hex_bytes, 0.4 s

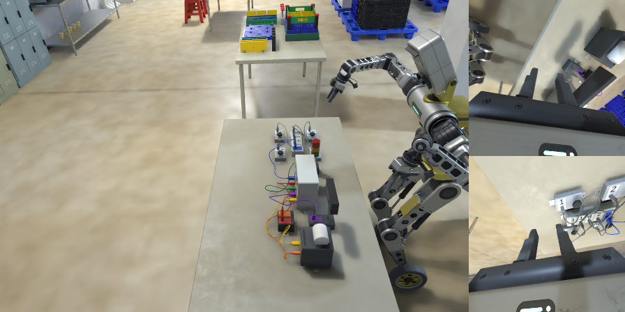R 483 990 1811, -42 91 4, -8 0 -100, 34. L 562 969 1031, -31 95 -3, -91 -31 -27, 34. Base. Camera 1208, -4 60 80, 100 7 0

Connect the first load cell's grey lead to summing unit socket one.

A1554F6357FD8DF801B08800800800800800800B08800800800
